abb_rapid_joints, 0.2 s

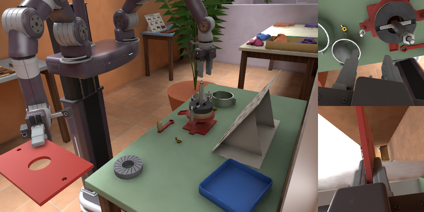R joints 77 31 76 72 -39 -90 90, 296 -585 279, 79 -61 0, 0 -1 -100, 12. L joints -1 40 13 93 -1 34 -28, 494 182 252, 1 1 -100, -50 -87 -1, 42. Torso joints 849. Base. Camera 804 -874 622, -43 79 -44, 89 46 -4
T_ROB_R: MoveAbsJ [77.1,30.9,75.6,72.4,-39.2,-89.6,90.1], vmax, fine, tool0;
T_ROB_R: g_MoveTo 12.3;
T_ROB_L: MoveAbsJ [-0.9,40.2,12.8,93.0,-0.9,33.5,-28.3], vmax, fine, tool0;
T_ROB_L: g_MoveTo 42.2;
Set_torso [848.6];
Set_base [0.0,0.0,0.0];

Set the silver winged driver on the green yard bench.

T_ROB_R: MoveAbsJ [77.1,31.4,75.7,71.9,-39.2,-90.6,90.0], vmax, fine, tool0;
T_ROB_R: g_MoveTo 0.3;
T_ROB_L: MoveAbsJ [-7.2,39.4,10.9,90.9,-0.3,38.7,-27.6], vmax, fine, tool0;
Set_base [0.1,-0.1,0.0];
